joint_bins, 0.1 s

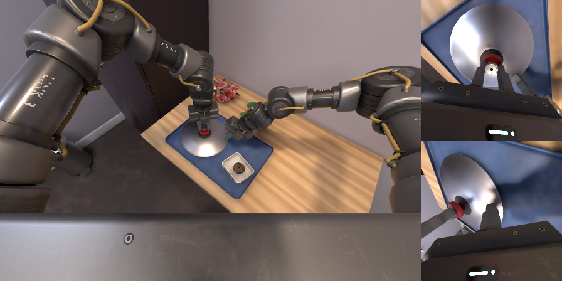R joints 81 29 -112 102 -33 -9 -12, 506 -66 29, 13 52 -85, -17 -83 -53, 0. L joints 105 -6 -135 86 -45 18 -166, 528 29 76, 0 0 -100, 19 -98 0, 26. Torso joints 807. Base. Head 0 58. Camera 116 0 628, 53 0 -85, 0 -100 0

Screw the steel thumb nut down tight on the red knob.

128 128 128 128 128 128 128 0 126 130 132 127 123 126 147 96 128 128 128 128 128 128
